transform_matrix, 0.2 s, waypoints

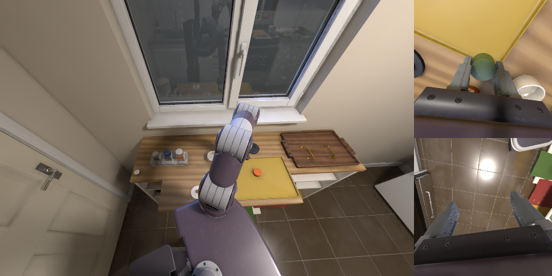R 238 -499 1083, 0 0 -100, 0 100 0, 94. L 342 439 929, 1 1 -100, -100 7 -1, 41. Base. Head 67 52. Camera -29 69 1762, 25 57 -78, 92 -40 0
right matrix: -1.000 0.000 -0.002 0.238 0.000 1.000 0.001 -0.499 0.002 0.001 -1.000 1.083; gripper: 0.094
left matrix: -0.073 -0.997 0.014 0.342 -0.997 0.073 0.007 0.439 -0.009 -0.014 -1.000 0.929; gripper: 0.041
base: 0.000 0.000 0.000
head: 1.161 0.901

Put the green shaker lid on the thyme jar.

right matrix: -1.000 0.000 -0.001 0.239 0.000 1.000 0.001 -0.499 0.001 0.001 -1.000 1.083
left matrix: 0.213 -0.977 0.002 0.285 -0.977 -0.213 0.013 0.466 -0.012 -0.004 -1.000 0.942; gripper: 0.034
head: 1.159 0.901
